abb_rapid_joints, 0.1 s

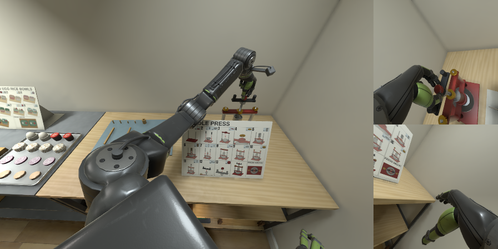R joints 26 47 -90 129 -47 -86 96, 368 -134 72, 58 0 -81, 81 -1 58, 96, tips 15 -12 123, 21 106 124, 4 106 125, -13 107 122, -28 104 102. L joints 71 25 -21 60 29 -89 8, 678 331 314, 0 0 -100, -100 -9 0, 24, tips 17 -29 124, 24 -67 125, 6 -69 125, -10 -40 63, -21 -40 58. Torso joints 452. Base. Head 51 43. Camera 75 66 647, 46 57 -68, 78 -63 0
T_ROB_R: MoveAbsJ [26.2,46.5,-90.3,129.2,-46.9,-85.8,96.1], vmax, fine, tool0;
T_ROB_R: g_MoveTo 96.0;
T_ROB_R: Set_thumb [14.9,-12.1,123.0];
T_ROB_R: Set_index [21.1,105.7,124.2];
T_ROB_R: Set_middle [3.9,106.4,125.3];
T_ROB_R: Set_ring [-12.5,106.7,121.6];
T_ROB_R: Set_little [-28.1,104.4,102.2];
T_ROB_L: MoveAbsJ [71.5,24.9,-21.3,59.9,28.9,-88.5,8.3], vmax, fine, tool0;
T_ROB_L: g_MoveTo 24.0;
T_ROB_L: Set_thumb [16.8,-29.0,124.1];
T_ROB_L: Set_index [23.7,-67.4,124.9];
T_ROB_L: Set_middle [5.7,-68.7,125.2];
T_ROB_L: Set_ring [-10.0,-40.2,63.5];
T_ROB_L: Set_little [-21.5,-39.9,57.5];
Set_torso [451.7];
Set_base [0.0,0.0,0.0];
Set_head [51.3,42.5];

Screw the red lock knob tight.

T_ROB_R: Set_thumb [14.9,-12.0,123.1];
T_ROB_R: Set_index [21.1,105.6,124.3];
T_ROB_R: Set_ring [-12.6,106.7,121.6];
T_ROB_L: MoveAbsJ [72.8,20.5,-25.2,59.2,12.4,-95.2,35.2], vmax, fine, tool0;
T_ROB_L: g_MoveTo 24.9;
T_ROB_L: Set_thumb [16.8,-27.0,124.1];
T_ROB_L: Set_index [23.6,-66.8,124.9];
T_ROB_L: Set_middle [5.7,-67.6,124.9];
T_ROB_L: Set_ring [-10.0,-40.2,64.5];
T_ROB_L: Set_little [-21.2,-39.9,57.6];
Set_base [0.0,0.1,0.0];
Set_head [51.1,42.4];
